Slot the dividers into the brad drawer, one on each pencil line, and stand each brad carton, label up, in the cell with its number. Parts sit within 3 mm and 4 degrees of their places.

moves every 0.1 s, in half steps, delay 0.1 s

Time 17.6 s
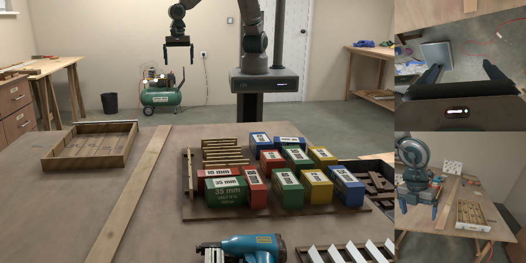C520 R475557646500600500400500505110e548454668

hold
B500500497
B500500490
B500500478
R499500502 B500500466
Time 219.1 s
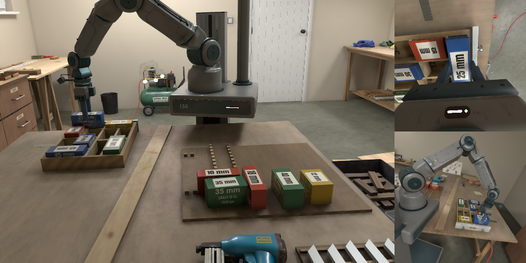C520 R380601584500600500495500600046e440485555

R499538502
R501530503
R500516500
R501508498
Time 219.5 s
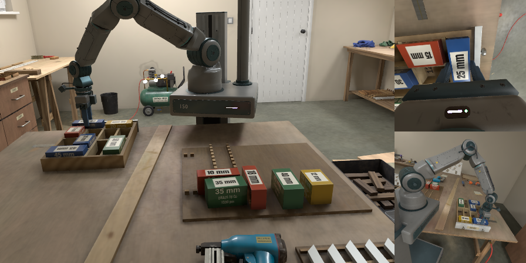C520 R379609584500600500495500600046e437490555

hold
hold
R502500501498500499510
R502500501498500499503
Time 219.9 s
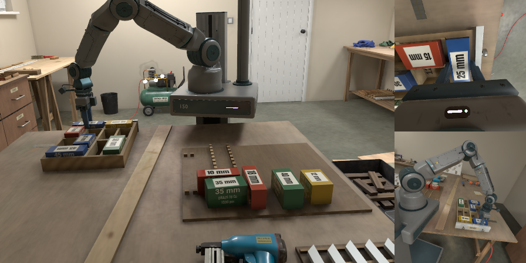C520 R379611584500600500495500600046e436491555

R501496503
R499474502
R504452497
R529448481500494500500
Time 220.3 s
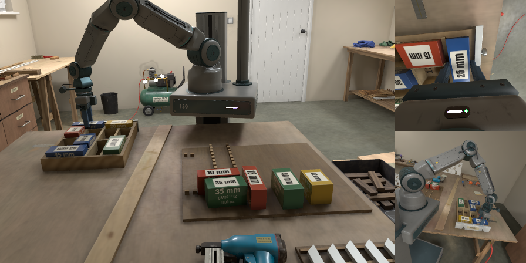C520 R379609584500600500495500600049e437489556

R556458462500486500500
R578472444500482500500
R591486435500480500522e571456472
R596496433500478500500
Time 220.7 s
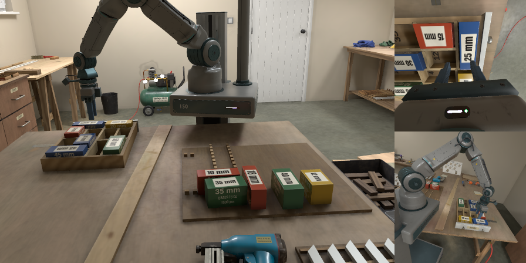C520 R389600577500600499487501599049e447479554

R596498433503478499500
R596498435501478498500
R597500436500478500500
R596500435500478500500
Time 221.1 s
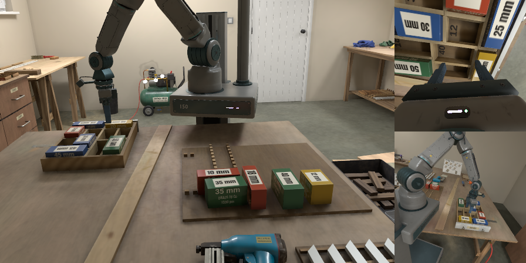C520 R410599563500600500472500596071e462471549

R596500435501478498500
R596500435501478498500
R596500435500478500500e569482486
R596500435500478500500e569486486
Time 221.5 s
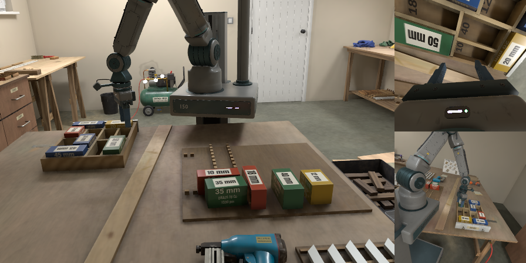C520 R430599550500600500457500590071e476466547

R596500433498478499500e568488488
R596500435498478499500e569492491
R596500435500478500500e569494491
R596500435501478498500e571498492
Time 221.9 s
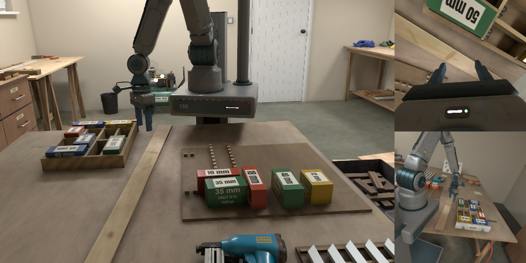C520 R450599536499600500443500582071e491463545

R596500435501478498500
R596500435500478500500
R596500435500478500500
R594500434498478499500
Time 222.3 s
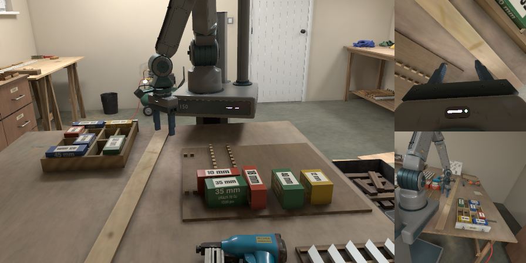C520 R470599522500600500430499572071e506463543

R594500434498478499500
R596500433500478500500
R596500435500478500500
R596500435500478500500e566520496
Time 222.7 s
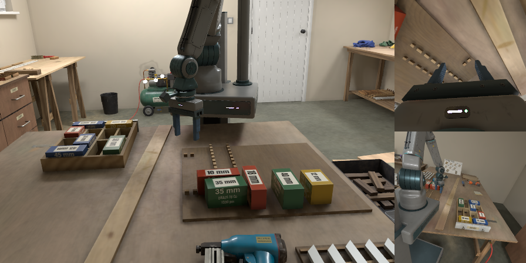C520 R490599508500600500420500560071e520465542

R594500434501478498500e564524495
R596500433499478497500e558526495
R596500435498478499500
R594500434500478500500
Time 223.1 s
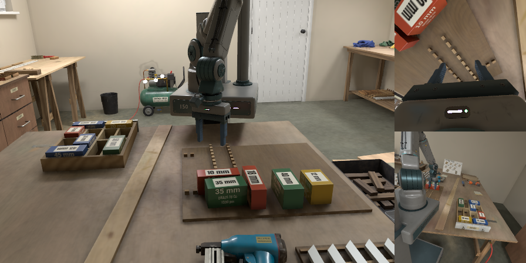C520 R510599494500600500411500546071e534470541

R594500434500478500500
R594500434498478499500
R596500435498478499500
R596500435500478500500
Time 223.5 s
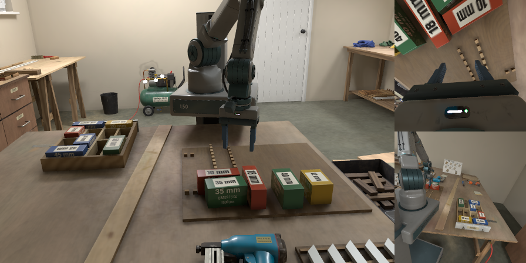C520 R530599480500600500405500531071e544477540

R596502433500478500500
R595500432498478499500e538552481
R594500434499478497500
R596500435499480497500
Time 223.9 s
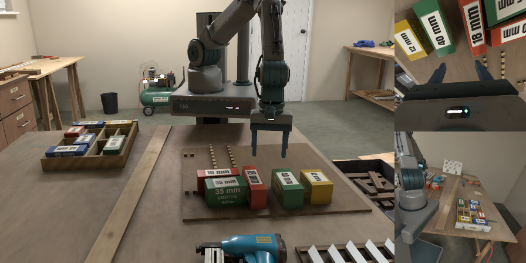C520 R550599466499600500401499515071e552487536

R593502436500480500500
R583500442500480500500
R570500451498484499500
R544500468498490499500
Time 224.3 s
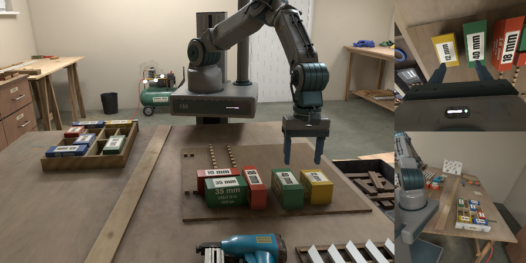C520 R570599453499600501400499500071e557500530

R524500483498494499500
hold
hold
R500500500
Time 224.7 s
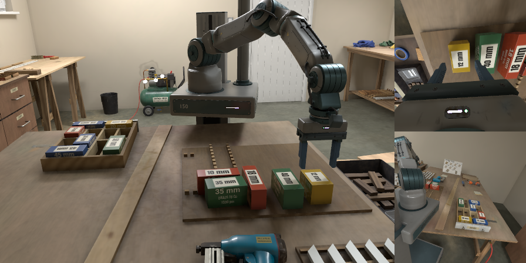C520 R576599449499600500400499495071e557506528

hold
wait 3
R500508500
R501518498
R499532497
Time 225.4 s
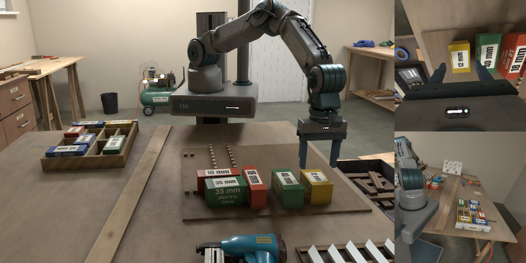C520 R576600449500600500400500495071e557506528

R498540499
R497538501
R500526500
R500518500
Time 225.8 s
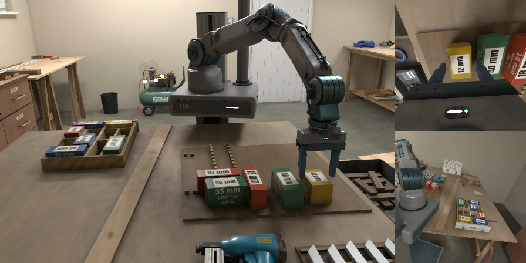C520 R576607448500600500400500495071e557511526

R500510500
hold
hold
R500500500500500500460
